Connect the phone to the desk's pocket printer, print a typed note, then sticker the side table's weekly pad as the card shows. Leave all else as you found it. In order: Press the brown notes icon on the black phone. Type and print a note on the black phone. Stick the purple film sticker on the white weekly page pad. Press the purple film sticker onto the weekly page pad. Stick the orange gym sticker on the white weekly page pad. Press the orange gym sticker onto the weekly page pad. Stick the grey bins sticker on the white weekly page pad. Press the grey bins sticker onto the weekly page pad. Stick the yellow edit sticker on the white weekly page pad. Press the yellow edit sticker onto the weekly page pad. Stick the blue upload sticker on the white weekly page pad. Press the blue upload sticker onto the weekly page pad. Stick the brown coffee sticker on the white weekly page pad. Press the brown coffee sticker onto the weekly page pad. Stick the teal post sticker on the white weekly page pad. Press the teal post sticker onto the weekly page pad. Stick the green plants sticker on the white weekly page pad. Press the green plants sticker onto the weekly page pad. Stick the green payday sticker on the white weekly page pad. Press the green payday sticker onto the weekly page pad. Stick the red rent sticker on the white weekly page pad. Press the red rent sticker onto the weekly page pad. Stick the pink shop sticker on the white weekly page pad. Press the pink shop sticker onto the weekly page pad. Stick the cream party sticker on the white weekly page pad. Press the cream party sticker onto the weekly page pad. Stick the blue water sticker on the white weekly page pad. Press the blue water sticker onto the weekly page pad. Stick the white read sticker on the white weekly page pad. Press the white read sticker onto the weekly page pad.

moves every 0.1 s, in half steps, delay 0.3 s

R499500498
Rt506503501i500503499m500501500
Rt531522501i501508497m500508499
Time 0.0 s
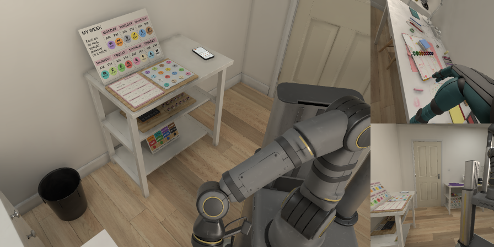C543 R507672300500600500479500402080t513490603i518589604m503590605e578595350

Rt548548489i503521488m500521494
Rt542569472i504526481m500528489
Rt510575460i504523481m500525486
Rt487555467i502512488m500518487
Rt484527484i501504496m500508493
Rt490508497i499499501m500501499
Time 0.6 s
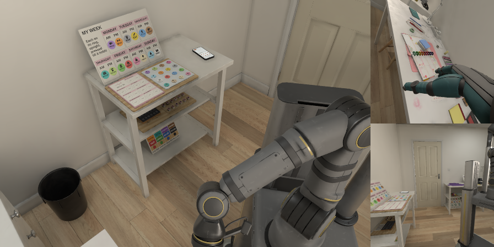C543 R507672300500600500479500402064t561532595i520607594m503610600e578595350

Rt496494506i494480515m500478513
Rt492482511i492451523m500439513
Rt483470509i494434516m501418483
Rt473463499i498447505m502437461
Rt477470494i500471498m501472462
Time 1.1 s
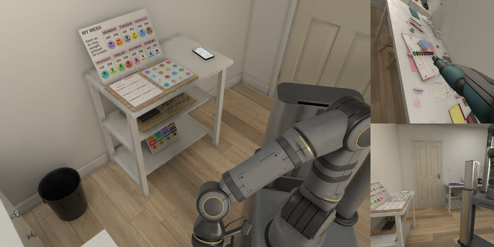C543 R507672300500600500479500402021t551583566i520613590m503620593e578595350

Rt485481495i500489498
Rt494492497
Rt496496498i500496499
Ri501496499m501500499 B499499498
B498496494
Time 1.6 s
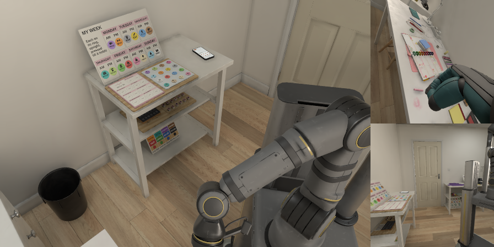C543 R507672300500600500479500402000t522541570i514545606m505537564e578595350

B496493488
Ri500499500 B493489481
B490485474
B487480467
B485477461
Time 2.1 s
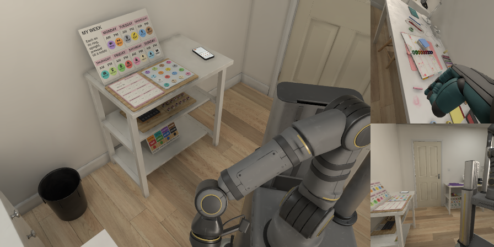C543 R505672302500600500478500402000t518538568i515540605m506537562e576595351

B483474455
B481471449
B478467444
B476464439
B473461434
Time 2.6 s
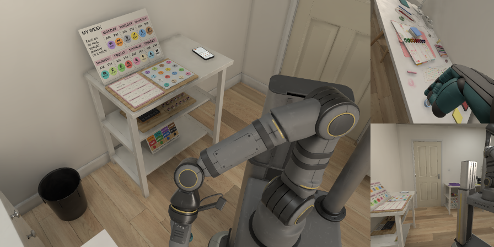C543 R491672319500600500466500406000t518537568i515539604m506537562e568595359

B472459429
B470457424
B468455421
B466453418
B466451415
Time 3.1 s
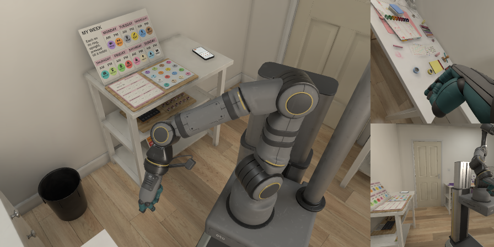C543 R471672355500600500447500415000t518537568i515539604m506537562e555595377

B465450412
B464449410
B462449409
B462448408
B462448407
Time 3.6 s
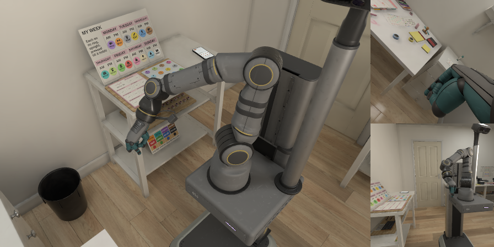C543 R458672407500600500425500434000t518537568i515539604m506537562e544595404

B463447407
B462448408
B463448409
B463449411
B465450413
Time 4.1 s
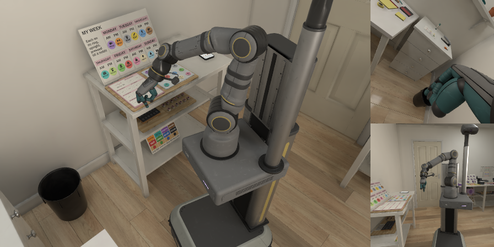C543 R461672466500600500408500461000t518537568i515539604m506537562e542595436

B466452415
B467454418
B468455421
B470457425
B472459429
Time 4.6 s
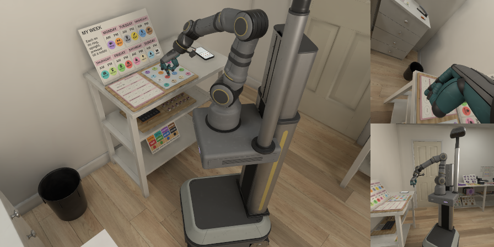C543 R481672520500600500400500492000t518537568i515539604m506537562e549595466

B474462434
B476465439
B478468444
B480471449
B483474455
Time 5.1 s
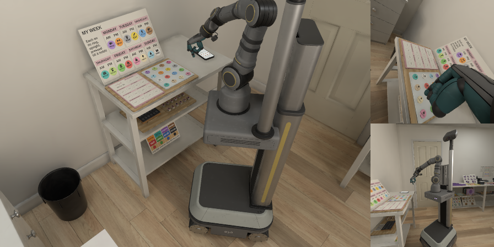C543 R510672558500600500402500517000t518537568i515539604m506537562e562595489

B485477462
B488481468
B490485474
B493489481
B496492488
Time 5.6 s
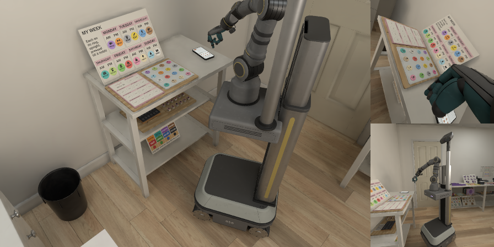C543 R535672578500600500406500534000t518537568i515539604m506537562e574595501

hold
hold
hold
hold
hold
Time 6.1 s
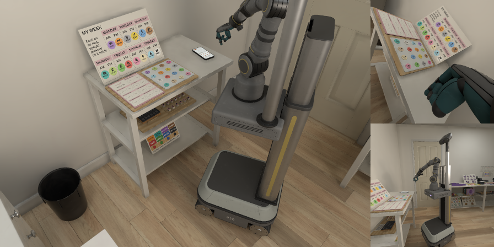C543 R544672585499600500408500540000t518537568i515539604m506537562e579595506

R497504518500504500500
R495510539500510500500
R490518567500520500500
R487524591500526500500
R484530604500530500500
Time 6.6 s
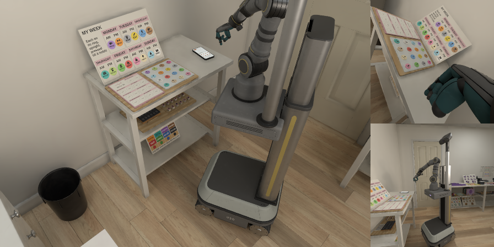C543 R544673585500600500409500540000t518537568i515539604m506537562e579595506

R484534611500532500500
R484540613502532499500
R484546613502532499500
R484552613502532499500
R484558613502534499500
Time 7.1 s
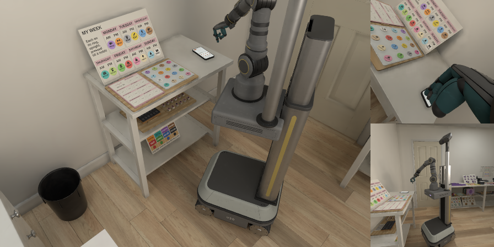C543 R541678603500600499417500556000t518537568i515539604m506537562e570594521

R484562613502534499500
R484568613502534499500
R484572613502532501500
R485576608502532501500
R487568593502528501500
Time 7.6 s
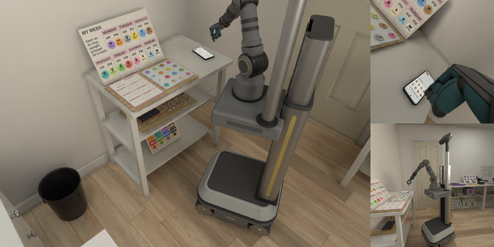C543 R539689626500600499432501573000t518537568i515539604m506537562e559600540

R488554574502522499500
R493534548502514499500
hold
hold
hold
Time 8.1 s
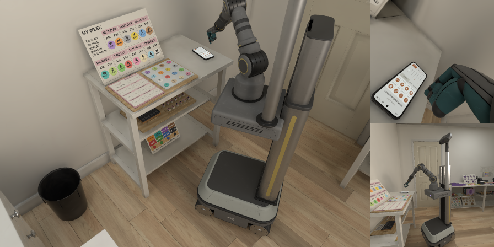C543 R536702645500600499447501585000t518537568i515539604m506537562e551613557

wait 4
R500498500
hold
hold
R464526492500498500500
R431550484501496502500
R413564481501494502500
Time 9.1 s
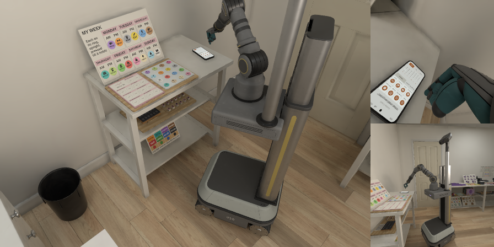C543 R536703647500600500448500586000t518537568i515539604m506537562e550616559

R424558482
R453544489
R475534493500498500500
R493520498
hold
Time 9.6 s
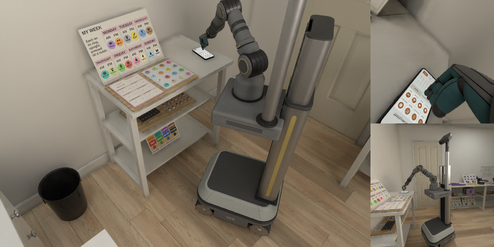C543 R524712644500600500446500584000t518537568i515539604m506537562e547619561

R500494500
R504484499
R524478497
R551478496
R572480496
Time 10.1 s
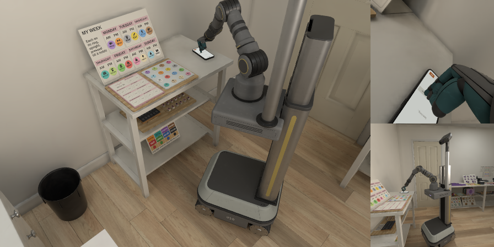C543 R523715644500600500446500584000t518537568i515539604m506537562e546621562

R576482495
R555488495
R532494495
hold
hold
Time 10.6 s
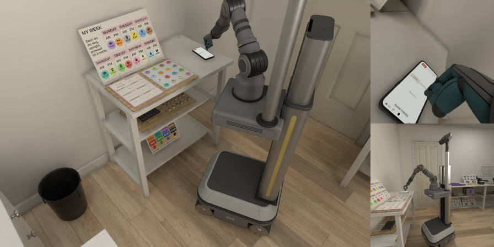C543 R533711643499600500446500584000t518537568i515539604m506537562e551617561

R500500500
hold
hold
hold
hold
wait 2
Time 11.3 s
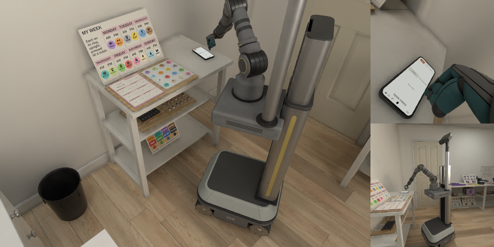C543 R536711642500600500446500584000t518537568i515539604m506537562e553616560

R498506484
R497514468
R497518461
R498516465
R498518478
R499522488
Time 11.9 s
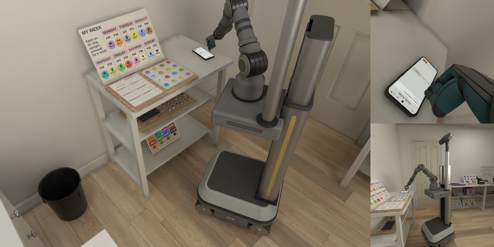C543 R535712640500600500446500584000t518537568i515539604m506537562e553615560

R499518496
R500510500
R500494500
R501484504
R502474522i499502501
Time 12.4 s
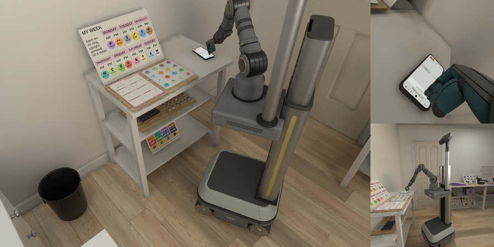C543 R535716636500600500446500584000t518537568i515539604m506537562e555614560

R503470541i500501500
R503478541
hold
R499494511i500499500
Ri500498500
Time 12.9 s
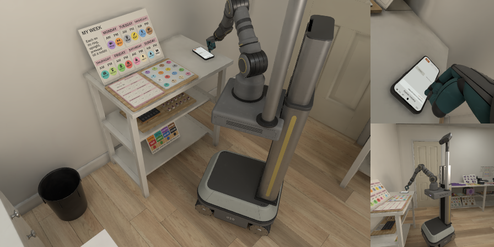C543 R536712640500600500446500584000t518537568i515540604m506537562e554614559

Ri500499500
Ri500501500
hold
hold
hold
Ri500501501
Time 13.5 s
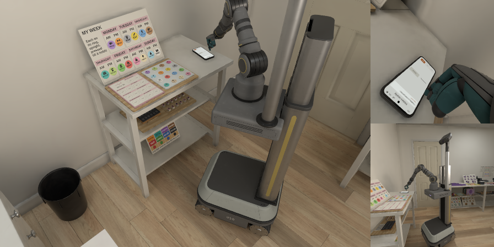C543 R536711642500600500446500584000t518537568i515539604m506537562e553616560

hold
hold
Ri499501500
hold
hold
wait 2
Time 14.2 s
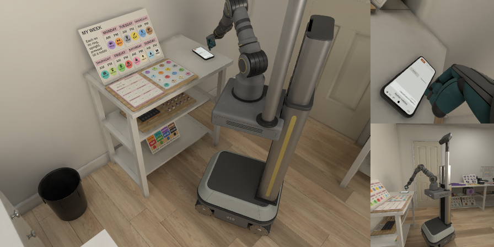C543 R536711642500600500446500584000t518537568i515540604m506537562e553616560

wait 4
R464508492
R432514482
R416518476
R426516480
R452518487
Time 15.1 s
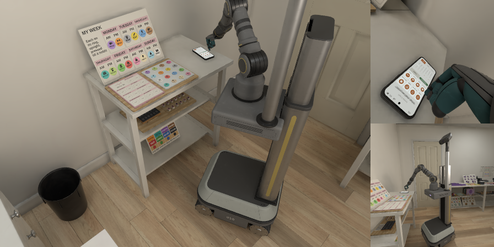C543 R534712642499600500446500584000t518537568i514540604m506537562e553616560

R476520495
R491518498
R498510499
R499496498i500503501
R499486504499500498500
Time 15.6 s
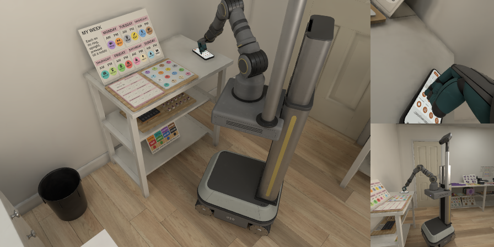C543 R523716638500600500446500584000t518537568i514540604m506537562e549617560

R502474537
R507466567i500499500
R508472564
hold
hold
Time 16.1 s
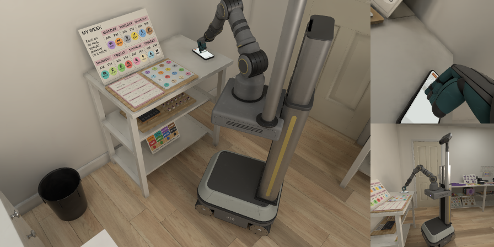C543 R523713641500600500446500584000t518537568i515542605m506537562e548617559

hold
hold
hold
hold
hold
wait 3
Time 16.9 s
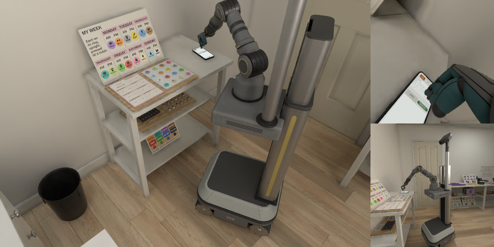C543 R523711648500600500446500584000t518537568i515540605m506537562e546621562

R483508507
R468516513
R461520515
R467520514
R479520508
R491522505e490518507
R496518501
R498508501
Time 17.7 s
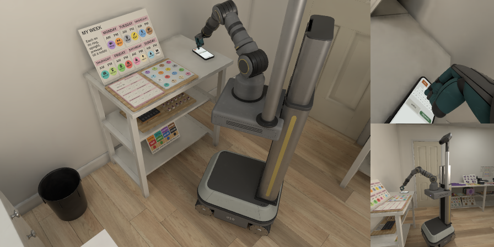C543 R518713650500600500446500584000t518537568i515540605m506537562e543625563

R499496498
R501488496
R506488486i500501500
R514490475
R514504477
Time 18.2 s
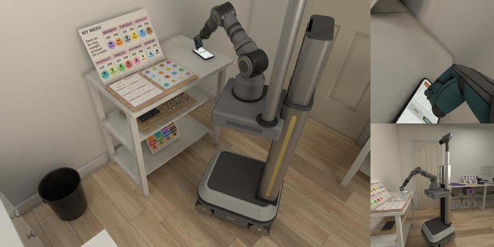C543 R517715650500600500446500584000t518537568i515539604m506537562e542627564

R510514485i500499500
R505516494
Ri500499500
R502496499i500501500
R500488500
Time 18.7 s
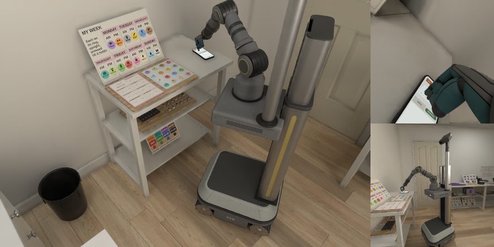C543 R519715647500600500446500584000t518537568i515540604m506537562e543623563

R488486501
R478490502
R478504502i500501501
R486516502
R494516502
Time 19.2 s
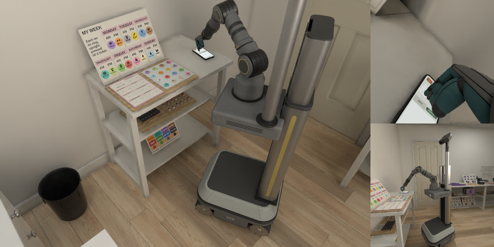C543 R519714647500600500446500584000t518537567i515538604m506537562e543623562

R498508501
R500496500i499500500
R500488500
R505486503
R508490506i500501501
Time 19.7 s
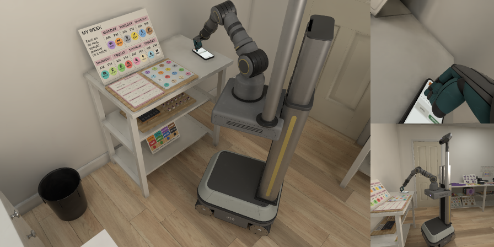C543 R516716647500600500446500584000t518537568i515538604m506537562e542625563

R508504506
R506516505
R502516501
R500508500
R499496498
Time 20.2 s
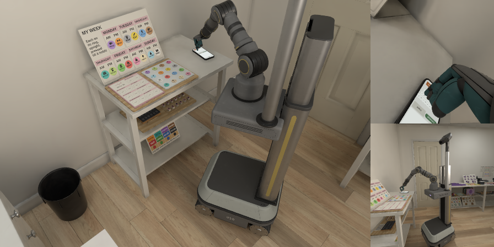C543 R517714648500600500446500584000t518537567i515539604m506537562e542624563

R502486499
R508476498
R516470498
R514476498
R510486499
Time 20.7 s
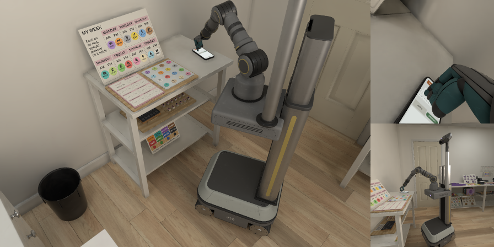C543 R518715648500600500446500584000t518537567i515539604m506537562e543625563

hold
hold
hold
R484506515
R469512530
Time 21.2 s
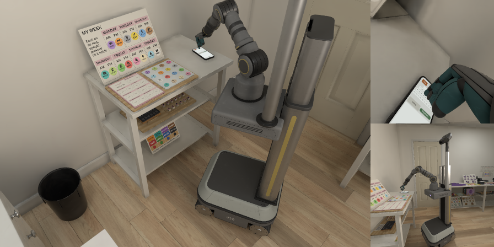C543 R520711648500600500446500584000t518537567i515539604m506537562e544622562

R460516536
R464518533
R477518521
R488522510
hold
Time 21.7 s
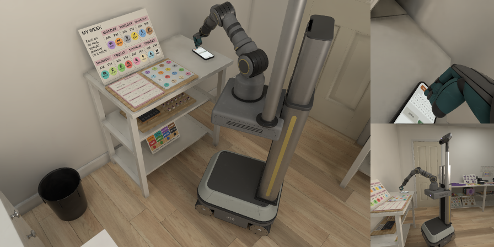C543 R516713652500600500446500584000t518537567i515539604m506537562e541627564

hold
R500494500
R499484498
R491474484
R479464464500498500500
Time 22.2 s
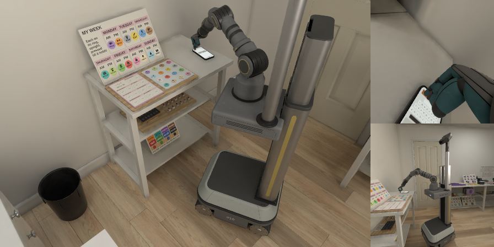C543 R513716654500600500446500584000t518537567i515538604m506537562e540631566

R463452436500496500500
R450442414500494500500e482430430
R444434398500494500500
R440430392498494501500
R439430390498494501500
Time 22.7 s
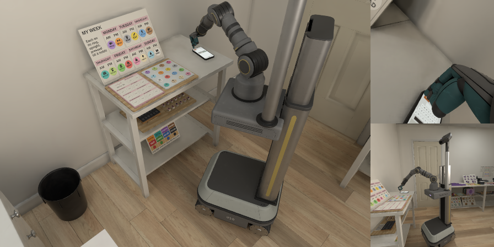C543 R510710648500600500445500583000t518537567i515539604m506537562e539626562

R440430392498494501500
R439432390498494501500
R440434392499494498500
R440436392499494498500
R440438392499494498500
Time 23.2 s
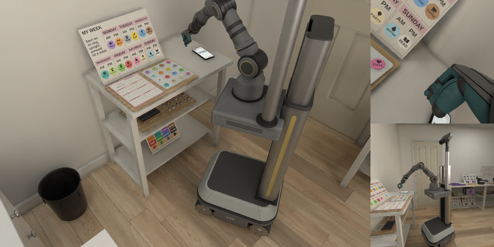C543 R498696627499600501441499581000t518537567i515539604m506537562e537611544

R440440392498494501500
R440442392498494501500
R440444392498494501500e515482423
R440446392499494498500
R440448392499494498500
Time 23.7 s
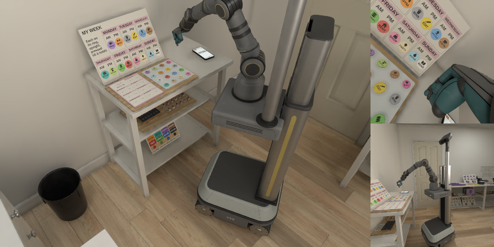C543 R486683605500600501438499578000t518537567i515539604m506537562e539603527

R441450394499494498500
R449456409500494500500
R459464429
R475478455
hold
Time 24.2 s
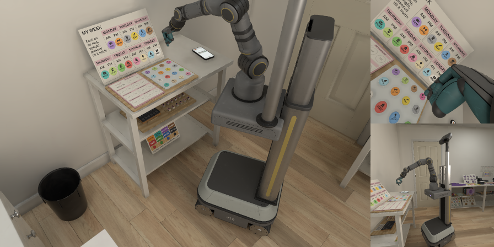C543 R474673584500600500435500576000t518537567i515539604m506537562e543600512

hold
hold
hold
hold
hold
